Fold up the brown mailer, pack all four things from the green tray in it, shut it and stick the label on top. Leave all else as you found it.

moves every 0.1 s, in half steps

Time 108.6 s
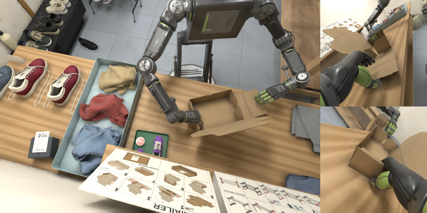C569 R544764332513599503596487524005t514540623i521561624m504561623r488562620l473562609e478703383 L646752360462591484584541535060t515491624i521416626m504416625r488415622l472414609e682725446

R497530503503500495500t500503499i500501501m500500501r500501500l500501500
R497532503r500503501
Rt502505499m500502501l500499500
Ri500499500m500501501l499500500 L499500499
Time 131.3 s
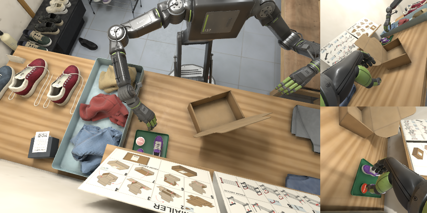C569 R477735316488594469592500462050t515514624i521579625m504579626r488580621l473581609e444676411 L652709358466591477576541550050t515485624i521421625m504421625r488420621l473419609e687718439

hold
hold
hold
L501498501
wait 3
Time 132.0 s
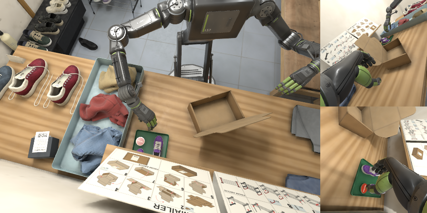C569 R477734316487594468592500462050t515514624i521579625m504579626r488580621l473581609e444676410 L652709358466591477576541550050t515485624i521421625m504421625r488420622l473419609e687718439

B501495507
B505485522
B509473540
L490496498500498500500 B512464554
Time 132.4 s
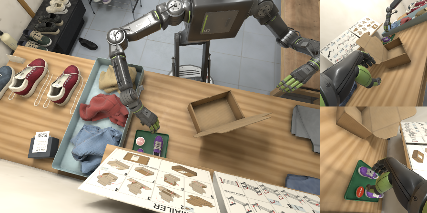C569 R482734309489594467595500468050t515514624i521579625m504579626r488580621l473581609e442676400 L654709362467591475573542554050t515485624i521421625m504421625r488420621l473419609e682718444

L489496496 B513460558
L496498498500500500500 B513462555
R504496502501498501500 B510470545
B506482528
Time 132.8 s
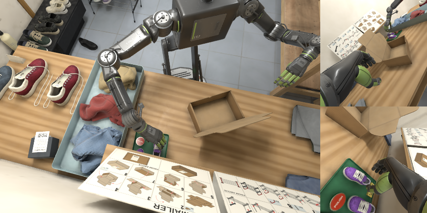C569 R489735291495594467598499482050t515514624i521579625m504579626r488580621l473581609e438676373 L651709368472591470564541565050t515485624i521421625m504421625r488420621l473419609e668718455

hold
L509500510
R501494507
hold
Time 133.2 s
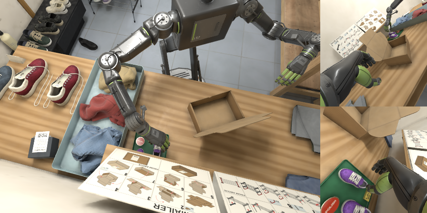C569 R493734288495594467599500486050t515514624i521579625m504579626r488580621l473581609e438676371 L653709370472591469561542567050t515485624i521421625m504421625r488420621l473419609e666718457

hold
hold
hold
hold
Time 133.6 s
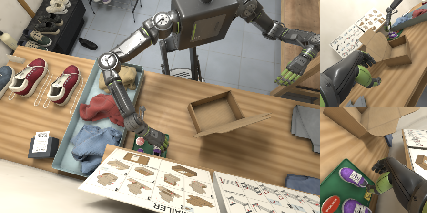C569 R492735287495594467599500486050t515514624i521579625m504579626r488580621l473581609e438676371 L651709369472591469562541567050t515485624i521421625m504421625r488420622l473419609e666718456

hold
R501516501500498500500t500492500i500508500m500508500r500508500l500506500
R500538497499496501500
R502554496497496500500
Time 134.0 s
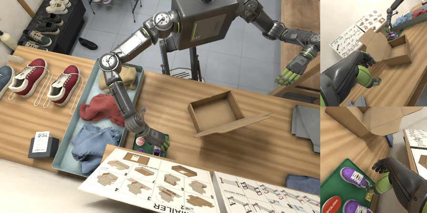C569 R492739287495594467599501487062t515508624i521585626m504585626r488586621l472587609e439678370 L652709370472591469562541567050t515485624i521421625m504421625r488420621l473419609e666718456

R502560496t500498500
R500562500
R500562500
R499554501
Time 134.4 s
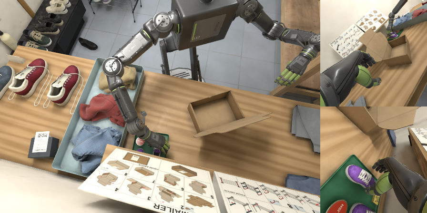C569 R492751287496594466599500488066t515506624i521587625m504587626r488587621l472587609e441683368 L652709369472591469562541567050t515485624i521421625m504421625r488420622l473419609e666718456

R501542501
R499530501
R499520501
R501508501
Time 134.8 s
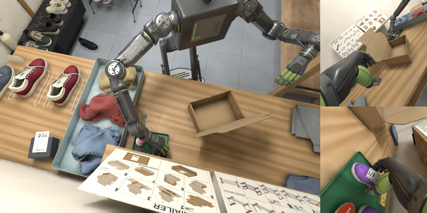C569 R492760287496594466599500488066t515506624i521587625m504587626r488587621l472587609e443687368 L652709370472591469562541567050t515485624i521421625m504421625r488420622l473419609e666718456

hold
hold
hold
Rt500512500i500488500m500488500r500488500l500488500
hold
